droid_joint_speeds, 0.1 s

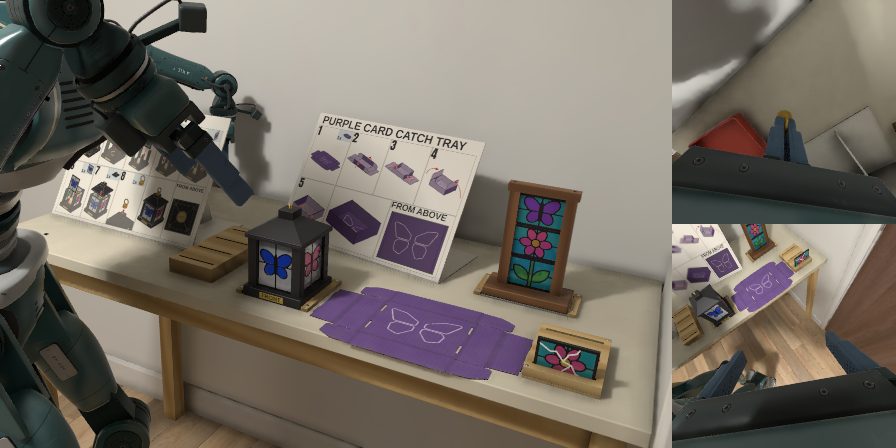R joints -8 62 58 132 -80 104 1, 318 -373 1166, 56 31 -77, 48 -88 -1, 110. L joints 78 92 -98 81 -87 71 -9, 329 620 901, 0 1 -100, 5 -100 -1, 4. Torso joints 437. Base. Camera 337 -1015 1352, 16 92 -35, 99 -16 5

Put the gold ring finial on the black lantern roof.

[0.00, 0.00, 0.01, 0.00, 0.00, 0.00, 0.00, 0.00, 0.21, -0.17, 0.36, 0.26, -0.19, 0.55, 0.19, 1.00, 0.000, 0.000, 0.000, 0.00]
